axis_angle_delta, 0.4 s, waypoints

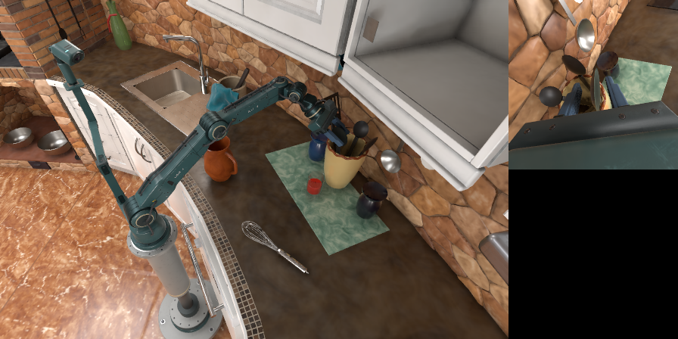R 657 -252 297, 40 -69 -60, -92 -34 -21, 45. Camera -35 -649 921, 42 54 -73, 79 -62 0

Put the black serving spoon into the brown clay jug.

position: 0.0 0.0 0.1; rotation: -0.28 -0.70 0.66 0.2; gripper: 0.0
